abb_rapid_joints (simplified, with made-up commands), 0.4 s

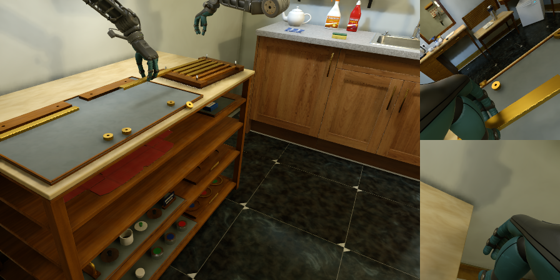R joints -31 16 3 126 11 -58 8, 364 -292 974, 0 0 -100, 100 0 0, 26, tips 15 27 124, 24 67 125, 6 67 125, -10 40 66. L joints 0 73 -74 126 -118 63 66, 28 280 909, 0 0 -100, 96 27 -1, 17, tips 14 -30 124, 24 -62 126, 6 -62 125, -10 -42 56. Torso joints 579. Base. Camera -983 887 1295, 62 -60 -50, -67 -74 5
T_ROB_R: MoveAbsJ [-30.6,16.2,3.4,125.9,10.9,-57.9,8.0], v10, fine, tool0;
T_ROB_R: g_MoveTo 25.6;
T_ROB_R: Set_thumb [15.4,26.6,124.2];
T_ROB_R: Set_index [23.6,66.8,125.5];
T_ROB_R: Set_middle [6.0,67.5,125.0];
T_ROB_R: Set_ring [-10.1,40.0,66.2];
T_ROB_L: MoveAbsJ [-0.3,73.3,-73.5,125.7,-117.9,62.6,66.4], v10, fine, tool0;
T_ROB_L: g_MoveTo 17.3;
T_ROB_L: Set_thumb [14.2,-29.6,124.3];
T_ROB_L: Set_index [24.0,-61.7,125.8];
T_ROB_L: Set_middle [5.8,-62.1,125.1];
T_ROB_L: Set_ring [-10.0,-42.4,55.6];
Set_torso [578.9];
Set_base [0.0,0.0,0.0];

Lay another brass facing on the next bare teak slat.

T_ROB_R: MoveAbsJ [-30.6,16.2,3.4,125.8,11.0,-57.9,8.0], v10, fine, tool0;
T_ROB_R: g_MoveTo 26.0;
T_ROB_R: Set_index [23.7,67.0,125.5];
T_ROB_R: Set_middle [6.0,66.8,125.5];
T_ROB_R: Set_ring [-10.1,39.9,65.6];
T_ROB_L: MoveAbsJ [2.0,56.2,-74.1,125.0,-125.0,73.8,78.7], v300, fine, tool0;
T_ROB_L: g_MoveTo 2.7;
T_ROB_L: Set_thumb [16.4,-43.7,120.4];
T_ROB_L: Set_index [22.8,-53.9,123.5];
T_ROB_L: Set_middle [6.1,-56.8,123.1];
T_ROB_L: Set_ring [-9.9,-42.0,56.3];
Set_base [0.1,-0.1,0.0];
